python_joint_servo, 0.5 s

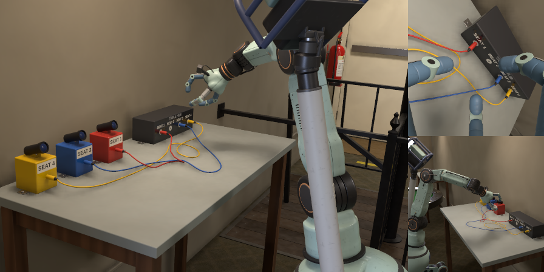R joints 44 0 94 57 52 -2, 534 -247 1004, 73 8 -68, 32 -92 24, 60, tips 0 -38 140, 33 19 140, -33 19 140. Torso joints 27. Base. Camera -238 1186 1336, 43 -86 -27, -88 -46 5
arm.servo_j([0.761, 0.003, 1.640, 0.986, 0.911, -0.041])
arm.gripper.move(0.060)
arm.move_thumb(0.000, -0.038, 0.140)
arm.move_index(0.033, 0.019, 0.140)
arm.move_middle(-0.033, 0.019, 0.140)
torso.move(0.027)
base.move(0.000, 0.000, 0.000)

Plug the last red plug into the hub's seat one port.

finish()
